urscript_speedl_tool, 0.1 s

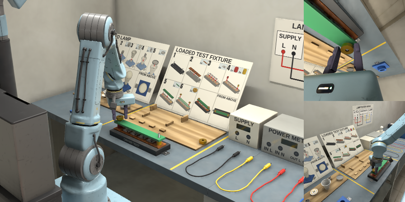R -151 660 1494, 0 100 1, -97 0 -24, 35. Camera 736, 0 37 93, 100 1 0

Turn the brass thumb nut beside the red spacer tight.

speedl(in_tool([0.038, 0.000, -0.001, -0.03, -0.03, -1.90]), a=5)
rq_move(132)
